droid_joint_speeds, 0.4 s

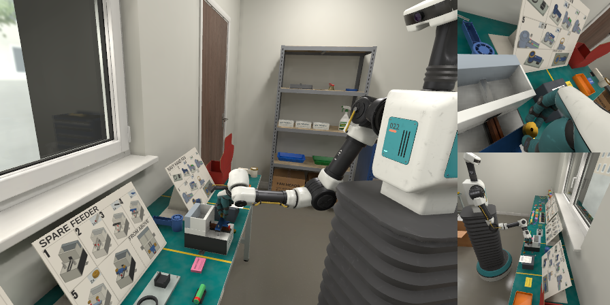R joints 12 12 84 -24 -88 76, 438 -416 875, -1 0 -100, 19 -98 0, 17, tips 15 32 124, 24 63 125, 6 63 125, -10 41 57, -21 40 52. Torso joints 450. Base. Camera 619 530 1424, -19 -94 -27, -98 19 4

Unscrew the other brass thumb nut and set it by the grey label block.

[-0.49, 0.54, 0.52, 1.16, 0.88, -1.59, 0.99, 0.003, 0.005, -0.005, 0.000, -0.003, -0.003, 0.000, -0.001, -0.003, -0.001, 0.006, -0.003, -0.001, 0.002, -0.002, 0.000, 0.000, 0.000, 0.000]
